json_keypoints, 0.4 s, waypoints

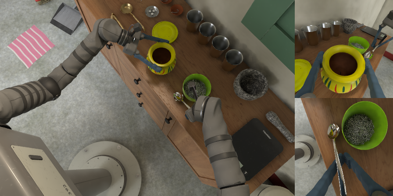R 593 -98 839, 15 17 -97, 97 -20 11, 0. L 642 157 896, 51 -75 -42, -83 -56 0, 115. Camera 311 -148 1772, 18 22 -96, 76 -65 -1
{"right": {"points": [574.9, -118.6, 955.6, 582.9, -96.5, 837.5, 602.4, -100.5, 839.8]}, "left": {"points": [580.9, 246.5, 946.8, 586.2, 118.8, 895.8, 697.6, 194.5, 895.8]}}

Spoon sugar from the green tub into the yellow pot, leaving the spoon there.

{"right": {"points": [571.9, -145.7, 932.1, 571.0, -97.4, 821.8, 590.6, -101.0, 821.9]}, "left": {"points": [581.1, 246.4, 946.4, 589.7, 120.9, 895.5, 694.7, 192.2, 895.6]}}
